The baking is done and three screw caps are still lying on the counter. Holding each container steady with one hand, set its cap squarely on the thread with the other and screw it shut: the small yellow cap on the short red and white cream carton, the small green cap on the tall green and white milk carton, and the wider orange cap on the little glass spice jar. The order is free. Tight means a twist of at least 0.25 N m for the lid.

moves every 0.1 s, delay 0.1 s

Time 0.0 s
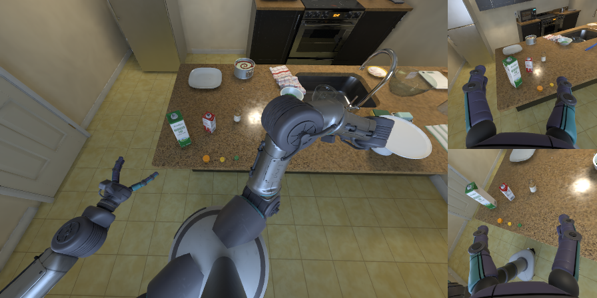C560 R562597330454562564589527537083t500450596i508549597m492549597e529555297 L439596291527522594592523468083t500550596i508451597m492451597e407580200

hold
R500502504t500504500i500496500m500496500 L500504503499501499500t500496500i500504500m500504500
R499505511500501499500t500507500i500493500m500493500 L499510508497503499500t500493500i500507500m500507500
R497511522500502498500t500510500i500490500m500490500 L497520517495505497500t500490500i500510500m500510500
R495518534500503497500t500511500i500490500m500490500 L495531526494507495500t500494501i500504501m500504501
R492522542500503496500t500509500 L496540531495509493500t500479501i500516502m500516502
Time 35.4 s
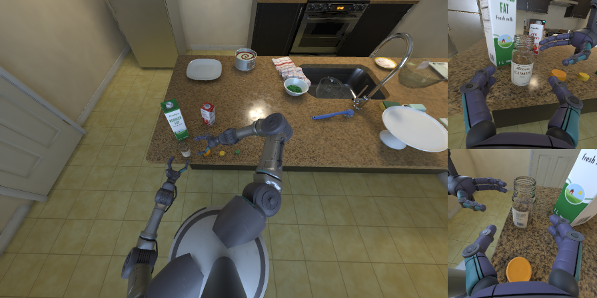C560 R467656345411544490481485597066t500461596i508538597m492538597e543600331 L446659327521503598598500479066t500539596i508462597m492461597e427658231

R506497500514493475500
R506497500513493475500
R506497500512492475500
R506498500510491475500
R506498500509490475500
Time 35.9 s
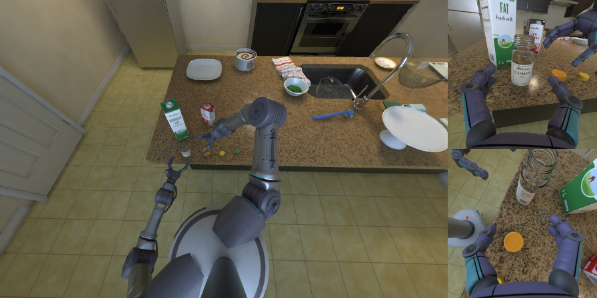C560 R471656345442581494458477588066t500461596i508538597m492538597e524578325 L447659327521503598598500479066t500539596i508462597m492461597e427658231

R505499499509489475500
R505499499508488475500
R505499499506488475500
R505501499505489476500
R504505499504490480500
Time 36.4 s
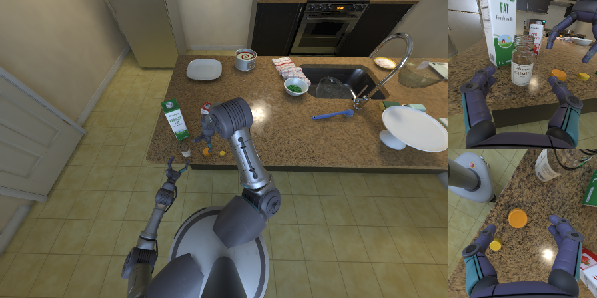C560 R475656345486599498433492574066t500461596i508538597m492538597e498572312 L447659327521503598598500479066t500539596i508462597m492461597e427658231

R503508499502493486500
R502508500501497493500
R501506500501499497500
R500503500500499499500
hold
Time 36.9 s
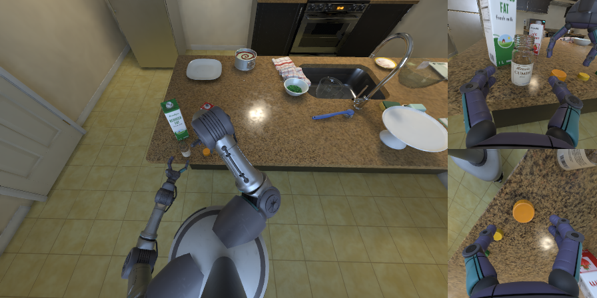C560 R476659345500600500427500569066t500461596i508538597m492538597e491575310 L447659327521503598598500479066t500539596i508462597m492461597e427658231

hold
hold
R500506500t500506500i500498499m500498499 L502501505
R500514500t500507500i500496499m500497499 L503502512
R500521501i500496500m500496500 L505503520
R500523501t500502500i500494500m500495500 L506503525
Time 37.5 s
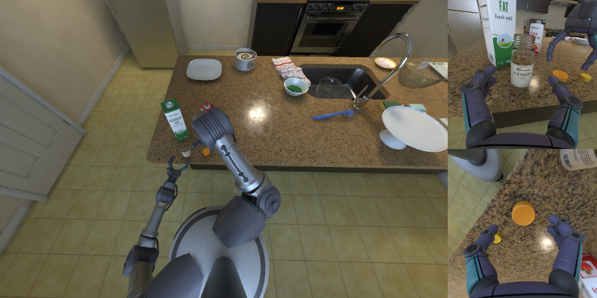C560 R476663345500600500427500568058t500466596i508535596m492536597e490579312 L447660331521503598598500479066t500539596i508462597m492461597e429657236

R500518501m500495500 L506503525
R501511500 L505503521
R500505500t500502500 L503502514
Ri500497500m500497500 L502501508
Rt500508500i500492500m500492500
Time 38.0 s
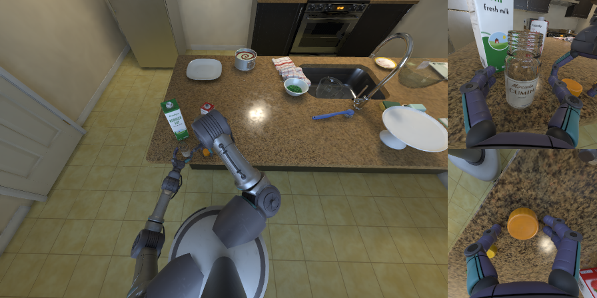C560 R476670346500600500427500568052t500468596i508530597m492531597e489583315 L450661342521503598598500479066t500539596i508462597m492461597e433653245

Rt500501500i500500501m500499500
Rt500499500i500502500m500502500 L500500500
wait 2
Rt500501500i500498500m500498500 Lt500499500i500501500m500502500
Rt500505500i500495500m500495500 Lt500496500i500505500m500505500
hold
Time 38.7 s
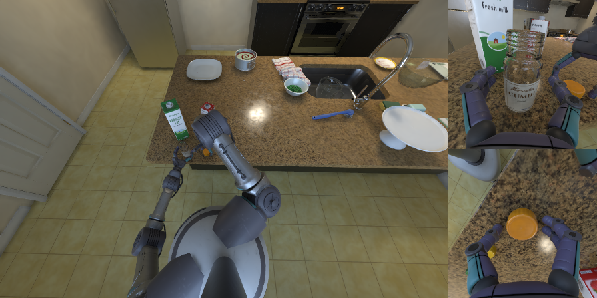C560 R476670346500600500427500568048t500470596i508529597m492529597e489583315 L450662342521503598598500479065t500538596i508463597m492462597e433653246

Rt500504500i500495500m500495500 Lt500496500i500505500m500505500
Rt500505500i500495500m500495500 Li500505500m500505500
Rt500505500i500495500m500495500 Lt500498500i500505500m500505500
Rt500505500i500495500m500495500 Lt500498500i500505500m500505500
Rt500500499i500499500m500495500 Lt500497500i500505500m500505500
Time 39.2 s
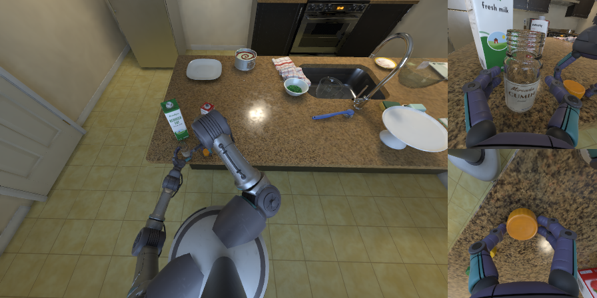C560 R476670346500600500427500568035t500476596i508523597m492522597e489583315 L450662342521503598598500479053t500534596i508470597m492469597e433653246

Rt500503500i500498500m500498500 Lt500496500i500505500m500505500
Rt500511497i500492498m500493498 Lt500496500i500505500m500505500
Rt500518495i500488497m500489497 Lt500496500i500505500m500505500
Rt500515496i500490498m500491498 Lt500496500i500505500m500505500
Ri500489498m500490498 Lt500496500i500505500m500505500
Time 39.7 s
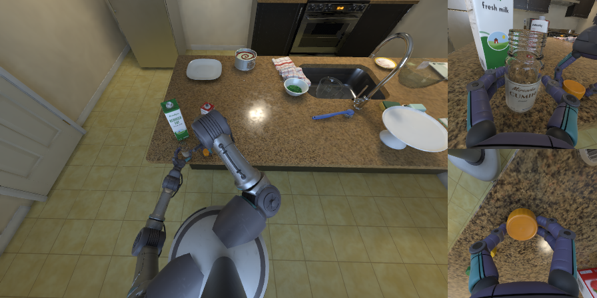C560 R476670346500600500427500568032t500478596i508522597m492521597e489583315 L450662342521503598598500479042t500529596i508476597m492476597e433653246

Lt500499500i500501500m500505500
Lt500495500i500503500m500503500
Lt500487498i500508498m500507498
Lt500480496i500514497m500512497
Lt500480495i500514496m500514496
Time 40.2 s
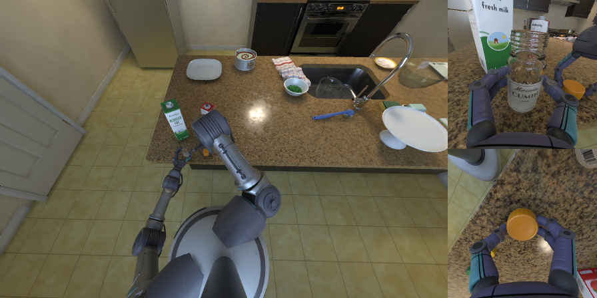C560 R476670346500600500427500568032t500478596i508522597m492521597e489583315 L450662342521503598598500479038t500527596i508478597m492478597e433653246

Lt500480495i500516496m500515496
hold
Rt500515496i500488497m500489497
Rm500488497
Ri500487497
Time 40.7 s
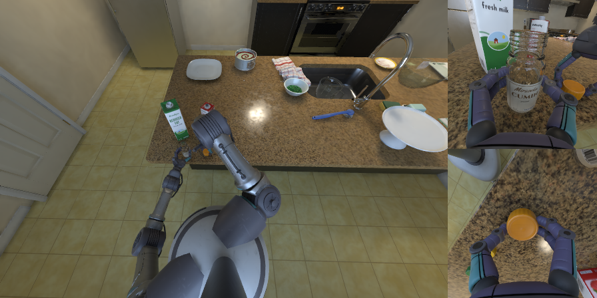C560 R476670346500600500427500568032t500478596i508522597m492521597e489583315 L450662342521503598598500479037t500526596i508478597m492478597e433653246

R501499499t500516496
R501494499
R500487500501498500500e499491493
R499478500502492501500
R497470499503485502500t500516495
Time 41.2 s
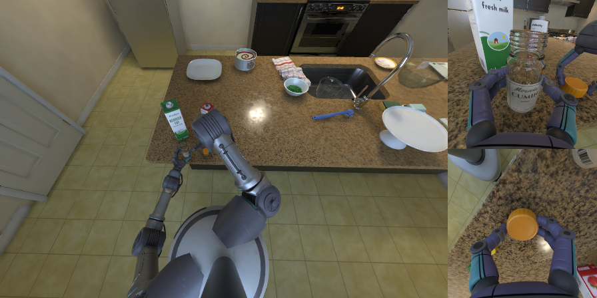C560 R476666346500600501425499566032t500478596i508522597m492521597e490579312 L450662342521503598598500479037t500526596i508478597m492478597e433653246

R495466499506476503500m500487497
R493466500508468504500t500517495i500486497
R489468500508464503500i500486496
R486469500507462501500
R481471500506461499500
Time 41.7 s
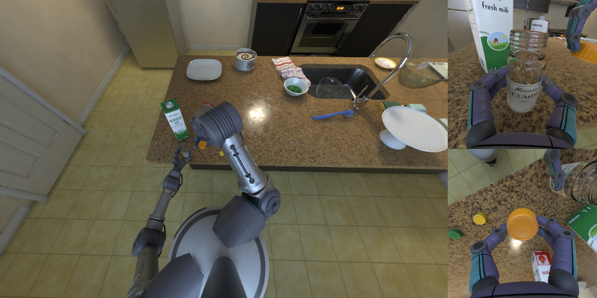C560 R472649346491599510402489518032t500478596i508522597m492521597e498567307 L450662342521503598598500479037t500526596i508478597m492478597e433653246

R477474500505461497500
R473479500504461495500t500518494m500486496
R470484501502461494500i500485496
R468489501499462493500
R468494501497463492500
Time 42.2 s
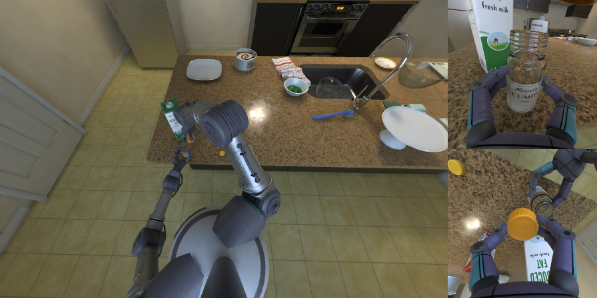C560 R458637346491599510415497447032t500478596i508521597m492521597e496570309 L450662342521503598598500479037t500526596i508478597m492478597e433653246

R471501501496466493500
R475507501496471494500
R484509500497480496500
R492508500498489498500
R497504500
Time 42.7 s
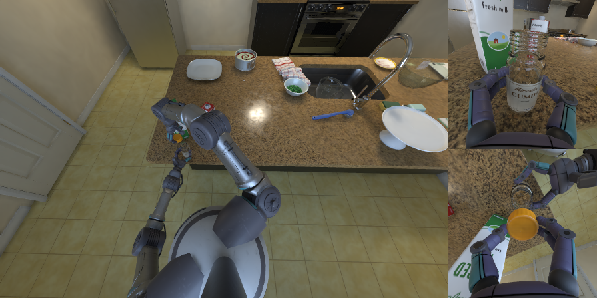C560 R445639346500600500453500412032t500478596i508521597m492521597e488583313 L450662342521503598598500479037t500526596i508478597m492478597e434653246

hold
hold
R504502498
R508504496
R512506493
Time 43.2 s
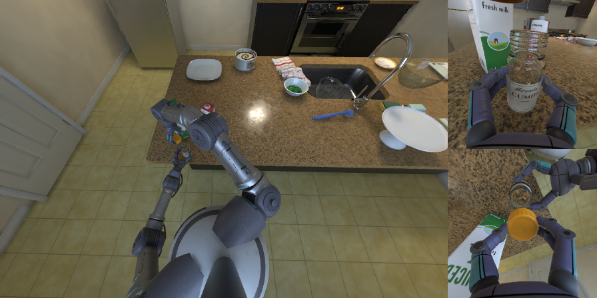C560 R446641346500600500454500411032t500478596i508521597m492521597e489582313 L450662342521503598598500479037t500526596i508478597m492478597e433653246

R514508492500499500500
R511508494500497500500e505491497
R506506496500495500500
R502505498500491500500
R501504500500488500500
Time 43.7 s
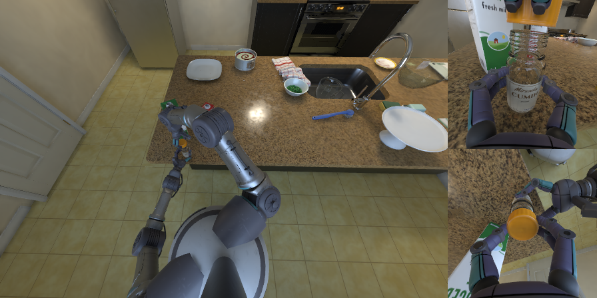C560 R451645343500600500460500409032t500478596i508521597m492521597e491578313 L450662342521503598598500479037t500526596i508478597m492478597e433653246

R501504500500485500500
R500504500500484500500
R500504500500486500500
R500504499500490500500
R500503499500494500500
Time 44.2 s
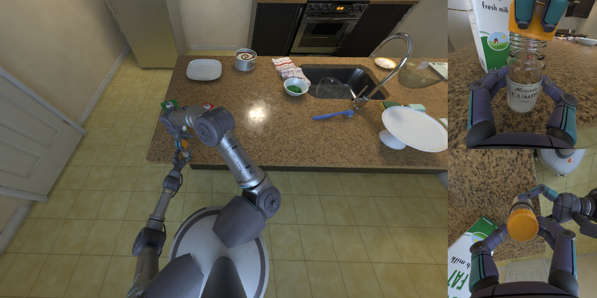C560 R451647343500600500484500401032t500478596i508522597m492521596e492580315 L450662342521503598598500479037t500526596i508478597m492478597e433653246

hold
hold
hold
hold
hold
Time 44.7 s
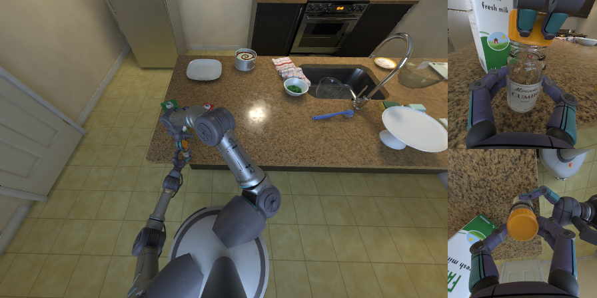C560 R451647343500600500488500401032t500478596i508522597m492520596e492580315 L450662342521503598598500479037t500526596i508478597m492478597e433653246

R500502500t500522492i500482494m500483495 Lt500476492i500519494m500518495
R500505500500502500500t500532482i500473488m500474489 Lt500465483i500528489m500527489
R500504500500511500500t500536477i500469485m500471486 Lt500462478i500531485m500531486
R500502500500523500500m500470486 Lt500462478
R501501500500536500500 Lt500462478i500531485
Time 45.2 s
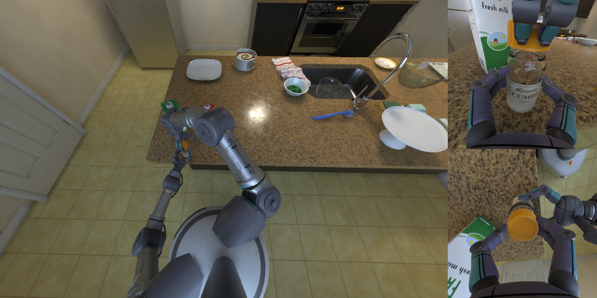C560 R451649343500600500476500403030t500479595i508521596m492520596e491580314 L450662342521503598598500479035t500525595i508479597m492479596e433653246

R501501500499547500500m500469485
R501501500499554500500
R500501500500557500500
R501501500500558499500
R501502500500558499500
